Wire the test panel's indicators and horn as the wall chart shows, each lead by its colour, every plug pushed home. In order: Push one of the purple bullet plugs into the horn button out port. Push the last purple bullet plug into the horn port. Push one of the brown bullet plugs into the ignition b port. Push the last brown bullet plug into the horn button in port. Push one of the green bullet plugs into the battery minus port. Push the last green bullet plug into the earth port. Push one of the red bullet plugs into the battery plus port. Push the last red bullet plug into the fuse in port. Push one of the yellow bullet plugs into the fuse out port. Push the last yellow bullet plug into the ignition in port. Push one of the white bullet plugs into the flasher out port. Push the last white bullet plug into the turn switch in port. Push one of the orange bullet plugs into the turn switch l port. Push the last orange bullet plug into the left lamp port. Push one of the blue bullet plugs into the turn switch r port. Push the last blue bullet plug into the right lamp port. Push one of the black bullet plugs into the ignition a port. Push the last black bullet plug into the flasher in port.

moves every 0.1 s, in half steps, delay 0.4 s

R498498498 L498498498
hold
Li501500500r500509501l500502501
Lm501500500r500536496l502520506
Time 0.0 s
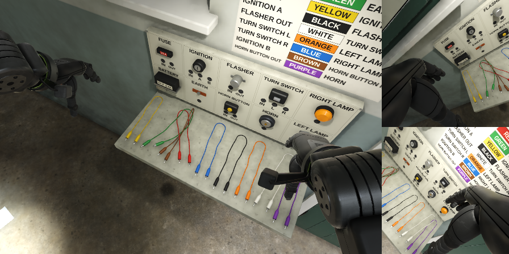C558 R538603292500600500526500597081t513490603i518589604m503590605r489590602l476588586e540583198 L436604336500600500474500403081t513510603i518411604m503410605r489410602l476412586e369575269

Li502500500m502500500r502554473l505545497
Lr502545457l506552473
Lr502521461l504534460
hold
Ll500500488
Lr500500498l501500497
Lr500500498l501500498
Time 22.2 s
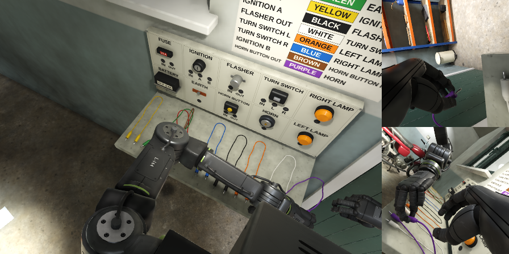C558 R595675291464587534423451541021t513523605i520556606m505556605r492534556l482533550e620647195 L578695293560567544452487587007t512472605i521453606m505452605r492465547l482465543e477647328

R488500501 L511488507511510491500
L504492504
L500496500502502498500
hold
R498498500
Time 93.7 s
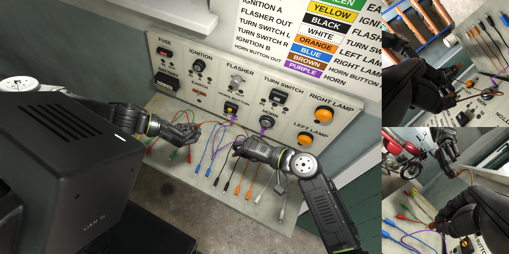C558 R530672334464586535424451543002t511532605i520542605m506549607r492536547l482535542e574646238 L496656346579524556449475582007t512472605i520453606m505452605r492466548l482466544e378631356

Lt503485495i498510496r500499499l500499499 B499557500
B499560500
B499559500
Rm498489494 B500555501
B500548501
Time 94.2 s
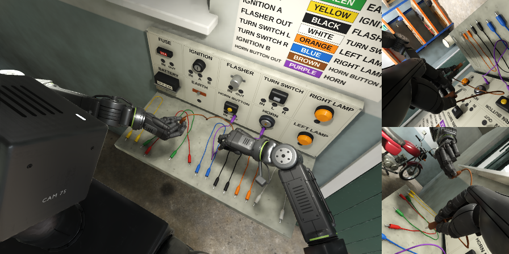C558 R516672341464586535424451543002t511532605i520542605m506549607r492536547l482535542e560646246 L482656354579524556449475582007t512472605i520453606m505452605r492466548l482466544e364630363

B500537500
B499524500
B500511500
hold
hold
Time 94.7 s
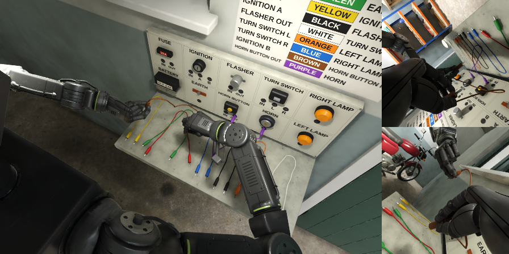C558 R489672356464587535424451543001t511532605i520542605m504549606r492536547l482535542e534646260 L455656368579524556449475582007t513472605i520454606m505452605r492465547l482465543e338631377

Rt500511497
hold
hold
hold
hold
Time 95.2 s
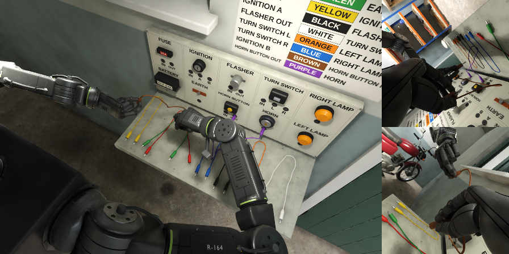C558 R484672359464586535424451543001t512532605i520543606m504548606r492536547l482535542e528646263 L451656371579524556449475582007t513472605i520454606m505452605r492465547l482465543e333631381

hold
hold
hold
R505490508503498492500t500512496m501491496
R512482519507494483500
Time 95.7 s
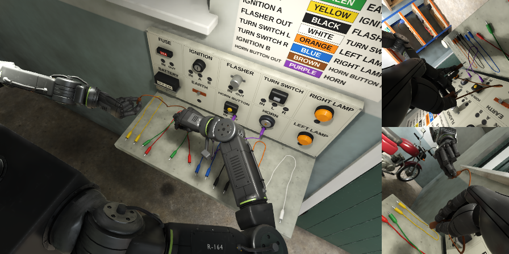C558 R484672359464587535424451543001t511532605i520543606m504548606r492536547l482535542e528646263 L450656371579524556449475582007t513472605i520454606m505452605r492465547l482465543e333631380

R514478525515488466500
R514478525520482452500
R512480521525478440500
R508482519526476435500
R508484517528476433500
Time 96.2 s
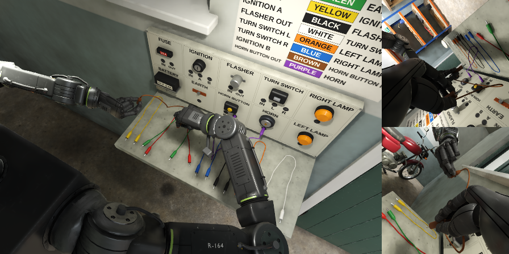C558 R485670361468588536420454540002t511532605i520543606m505549606r492536547l482535542e529646264 L450656371579524556449475582007t513472605i520454606m505452605r492465547l482465543e333631380

R508486517528476435500
R510486517528476435500
R510488517528476435500
R510490519528476435500
R510492519526478435500
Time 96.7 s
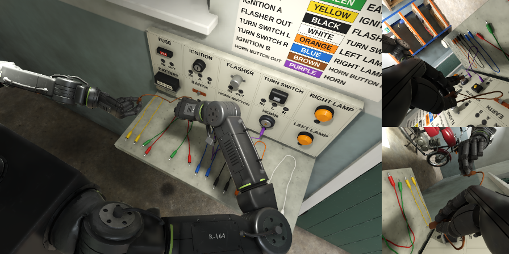C558 R489667366500587550403488520002t511532605i520542605m505549606r492536547l482535542e530641271 L450656371579524556449475582007t513472605i520454606m505452605r492465547l482465543e333631380

R512492519526478435500
R512492521526476435500
R514494521528476433500t500511496i499498499
R514494521528476433500t500512495
R514496521528476435500t500513495i499497499m499489495
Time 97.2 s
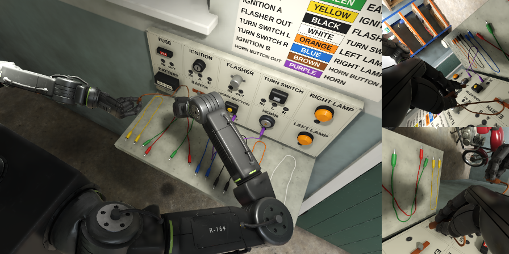C558 R492665371527568568405532505002t511532605i520542605m505549606r492536547l482535542e531638275 L450656371579524556449475582007t513472605i520454606m505452605r492465547l482465543e333631380

R514496523528476435500t501515495
R516498525528476435500m499488494
R521498528526478435500t502515495i499497499
R526500538525480442500m500487494
R530502545520482452500
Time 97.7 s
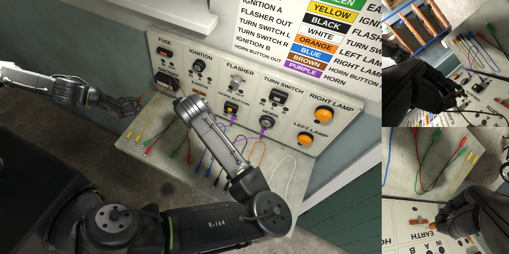C558 R496663377538536585430572501001t510532605i520542605m505549607r492536547l482535542e531638278 L450656371579524556449475582007t513472605i520454606m505452605r492465547l482465543e333631380

R530502547513488469500
R526502542507494483500
R516502527t504515494i498494497m499490495
R507502511
Rt504511496i499496498m500491496
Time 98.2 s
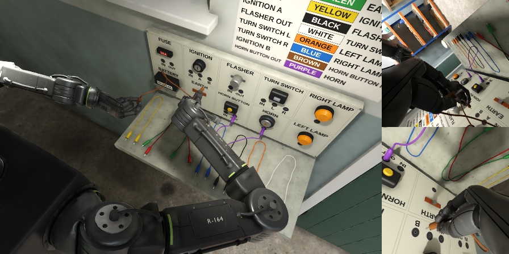C558 R501662385533505594465593507001t510532605i520542605m505549607r492536547l482535542e530639280 L450656371579524556449475582007t513472605i520454606m505452605r492465547l482465543e333631380

hold
hold
hold
R502496502496496502500
R506496503491490507500
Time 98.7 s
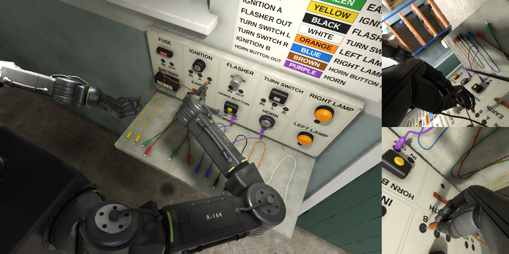C558 R503662390531502595470595508000t511532605i520541605m505549607r492536547l482535542e529639282 L450656371579524556449475582007t513472605i520454606m505452605r492465547l482465543e333631380

R508494503485486509500
R508494503485486509500
R506494503489490507500
R504496504
R505498506
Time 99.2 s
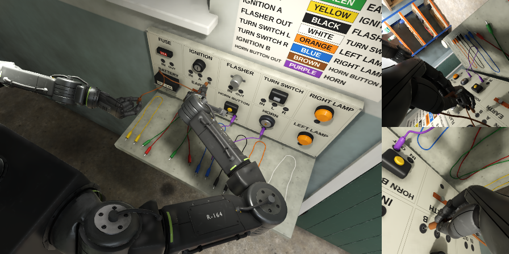C558 R504662390528505596467594504000t511532605i520541605m506550607r492536547l482535542e529638282 L450656371579524556449475582007t513472605i520454606m505452605r492465547l482465543e333631380

R505498508
R505498510 Lt502485495i498510496m500506498r499499500
R505498512
R507498511
R507498513t503513496i498496499
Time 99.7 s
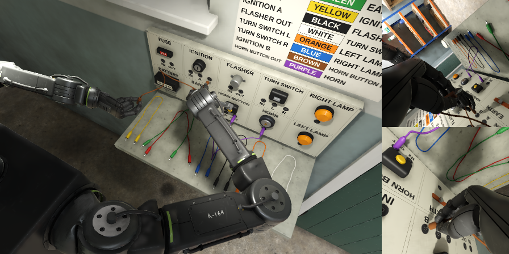C558 R505662391523512597464593497000t511532605i520541605m506550607r492536547l482535542e531634283 L450656371579524556449475582007t513472605i520454606m505452605r492465547l482465543e333631380

Rt503514496m499490496
Rt503515495i498495498m499489495
R503500506
hold
hold
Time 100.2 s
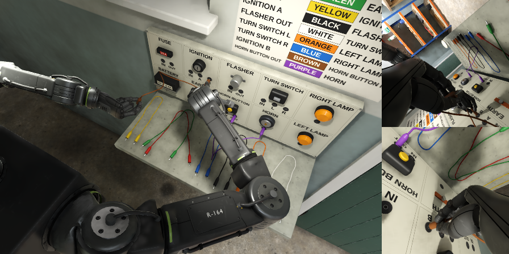C558 R506661393523513597464593496000t511533605i520541605m506550607r492536547l482535542e530634285 L450656371579524556449475582007t513472605i521454606m506452606r491464547l482465543e333631380

hold
R500498502t503512496i499497499m500490496l500500501
R498498498t503503498i500504500m500496497r500500501
Rt502493500i500512501m500503498r500498506l501498504
Rt502489500i501513500m500505498r500498507l501498506
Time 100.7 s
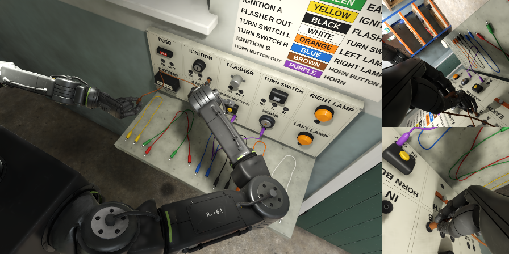C558 R506662394523513597464593496000t510533605i520540605m505550607r492536547l482535542e530634285 L450656371579524556449475582007t513472605i521454606m506452606r491464547l482465543e333631381

Rt502488500i500515500m500505498r500499506
R498498496t501493500i499512500m500504499r500500504
R495498492502500498500t500498500i499504500m500502500r500500503
R495500490504502498500l500500501
R493502489511504493500i500498500m500499500r500500501
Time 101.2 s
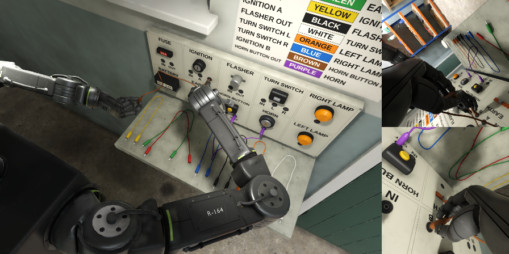C558 R506662394523513597464593496014t512526604i521551605m505554605r492534553l482533547e530634285 L450656371579524556449475582007t513472605i521454606m506452606r491464547l482465543e333631381

R493502489517508490500m500499500r500500499
R491502489521510488500r500500499
R493500491521508490500
R495500494517506492500
R498502496513504493500
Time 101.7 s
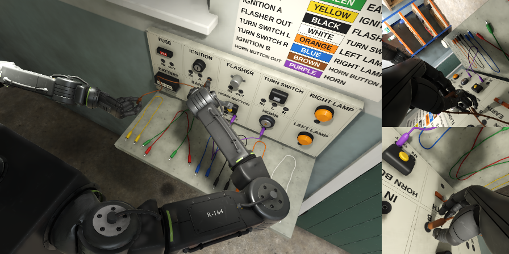C558 R506662393524509597466594500022t513522604i520557605m505557605r492534556l482533550e530635284 L450656371579524556449475582007t513472605i521454606m506452606r491464547l482465543e333631380

hold
R498500498504502498500
hold
hold
hold
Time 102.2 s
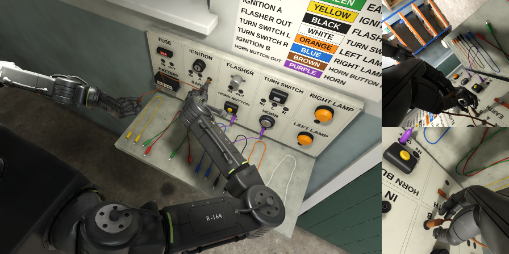C558 R505662392529495595472595514022t513522604i520557605m505556605r492534556l482533550e529640282 L450656371579524556449475582007t513472605i521454606m506452606r491464547l482465543e333631380

hold
hold
hold
hold
hold
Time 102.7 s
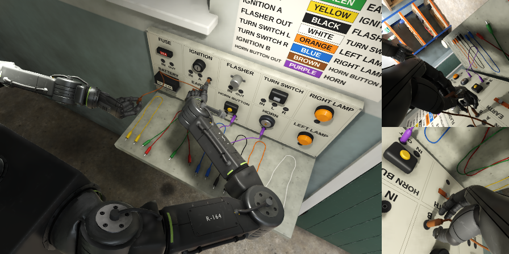C558 R505662392530494595473595515022t513522604i520557605m505556605r492534556l482533550e529641281 L450656371579524556449475582007t513472605i521454606m506452606r491464547l482465543e333631380

Lt503485495i497510496m499507496
hold
R500498502
R503498506t500503500i500498500m500497500
Rt500505500i500497500m500496500
Ri500497500m500496500
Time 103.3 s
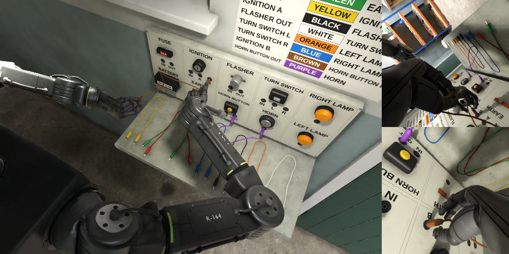C558 R505662392530494595473595515022t513522604i520557605m505556605r492534556l482533550e529641281 L450656371579524556449475582007t513472605i521454606m506452606r491464547l482465543e333631380

Rt500504500i500497500m500496500 Lm500505498
Rt500504500i500496500m500496500
Rt500504500m500496500
Rt500504500i500496500m500496500
Rt500505500i500496500m500495500
